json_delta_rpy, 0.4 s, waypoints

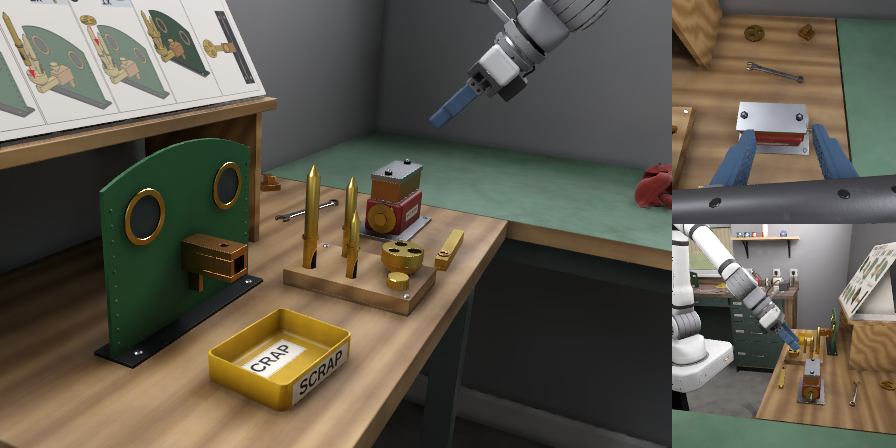R 576 -104 999, 66 12 -75, 26 -96 7, 54. Camera 206 720 1132, 52 -79 -33, -82 -57 6

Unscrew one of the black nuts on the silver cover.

{"arm": {"position": {"x": 27.8, "y": -7.1, "z": -15.0}, "rotation": {"roll": -6.7, "pitch": 24.5, "yaw": 4.5}, "grip": 0.15}}
